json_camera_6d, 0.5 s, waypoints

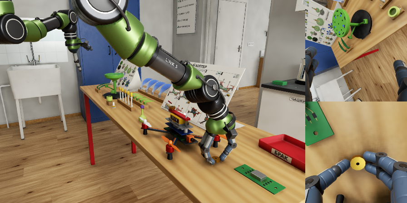R 205 178 655, -1 96 27, -98 4 -20, 23, tips 0 -19 144, 12 21 146, -12 22 146. L -389 -248 1177, 22 48 85, -21 87 -44, 126, tips 0 75 145, 12 -74 147, -12 -74 147. Base. Camera 1148, -1 -96 -27
{"right": {"position": [0.205, 0.178, 0.655], "rotation": [0.208, 0.268, -0.941, -0.978, 0.044, -0.203], "gripper": 0.023, "thumb": [0.000, -0.019, 0.144], "index": [0.012, 0.021, 0.146], "middle": [-0.012, 0.022, 0.146]}, "left": {"position": [-0.389, -0.248, 1.177], "rotation": [0.954, 0.080, -0.288, -0.206, 0.873, -0.442], "gripper": 0.126, "thumb": [0.000, 0.075, 0.145], "index": [0.012, -0.074, 0.147], "middle": [-0.012, -0.074, 0.147]}, "base": [0.000, 0.000, 0.000]}

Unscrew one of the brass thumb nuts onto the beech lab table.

{"right": {"position": [0.203, 0.178, 0.655], "rotation": [0.209, 0.267, -0.941, -0.978, 0.040, -0.205], "gripper": 0.044, "thumb": [0.000, -0.031, 0.146], "index": [0.012, 0.029, 0.147], "middle": [-0.012, 0.029, 0.147]}, "left": {"position": [-0.389, -0.248, 1.177], "rotation": [0.954, 0.080, -0.288, -0.206, 0.873, -0.442], "gripper": 0.126, "thumb": [0.000, 0.075, 0.145], "index": [0.012, -0.074, 0.147], "middle": [-0.012, -0.074, 0.147]}, "base": [0.000, 0.000, 0.000]}
